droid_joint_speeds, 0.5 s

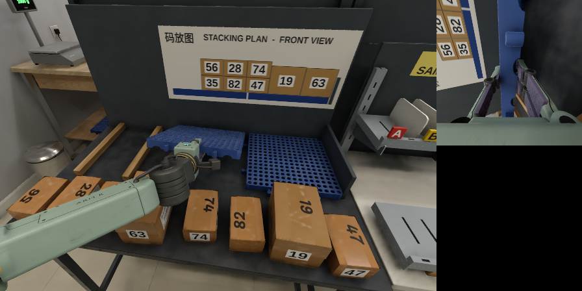R joints -87 99 89 141 149 46 13, 744 50 955, 92 -14 -38, -37 6 -93, 26. Torso joints 610. Base. Head -1 38. Camera 242 -2 1353, 79 -2 -61, -2 -100 0

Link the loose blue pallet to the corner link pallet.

[0.19, 0.05, 0.02, 0.00, -0.04, 0.21, -0.12, 0.67, -0.002, 0.000, 0.000, 0.000, 0.00, 0.00]
